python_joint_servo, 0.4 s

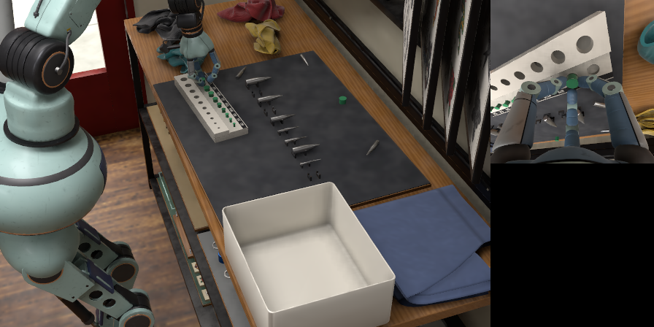R joints -37 45 100 -26 27 20, 424 300 53, 14 -4 -99, 77 63 8, 16, tips 0 -17 146, 15 9 146, -12 7 146. Torso joints 282. Base. Camera -45 -1430 1151, 25 74 -62, 94 -34 -3
arm.servo_j([-0.638, 0.783, 1.738, -0.445, 0.468, 0.349])
arm.gripper.move(0.016)
arm.move_thumb(0.000, -0.017, 0.146)
arm.move_index(0.015, 0.009, 0.146)
arm.move_middle(-0.012, 0.007, 0.146)
torso.move(0.282)
base.move(0.000, 0.000, 0.000)

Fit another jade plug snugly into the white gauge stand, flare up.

arm.servo_j([-0.635, 0.792, 1.732, -0.447, 0.465, 0.349])
arm.gripper.move(0.012)
arm.move_thumb(0.000, -0.015, 0.146)
arm.move_index(0.012, 0.005, 0.145)
arm.move_middle(-0.012, 0.007, 0.145)
